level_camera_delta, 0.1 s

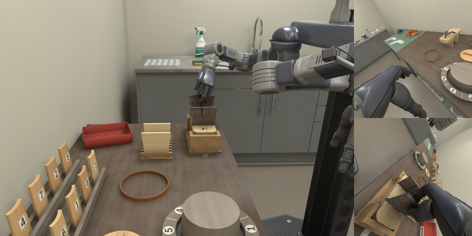R 108 371 1166, -34 94 -1, 3 0 -100, 5, tips 15 37 124, 24 56 126, 7 57 125, -10 41 57, -22 41 52. L 330 275 505, -25 97 7, 30 1 95, 96, tips 15 12 123, 21 -106 124, 4 -106 125, -13 -107 122, -28 -104 102. Base. Camera 525, 0 36 93, 100 0 0

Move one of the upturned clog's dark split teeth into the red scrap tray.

R500500501500500500495t501516494i499492497m500495497r500502499l500501499 L500500500500500500500 B500500500
